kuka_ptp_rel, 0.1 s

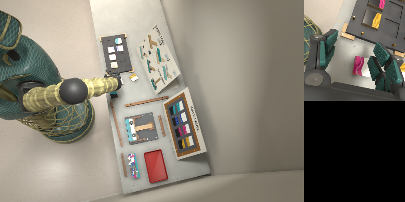R joints 146 19 14 131 -141 23 -128, 546 -62 88, -3 61 -79, 100 4 -1, 70. Torso joints 598. Base. Camera 552 -790 1601, 14 30 -94, 97 -24 7

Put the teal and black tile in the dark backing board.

PTP_REL {A1 0.84, A2 0.65, A3 -3.00, A4 0.40, A5 -0.01, A6 1.60, A7 -2.64}
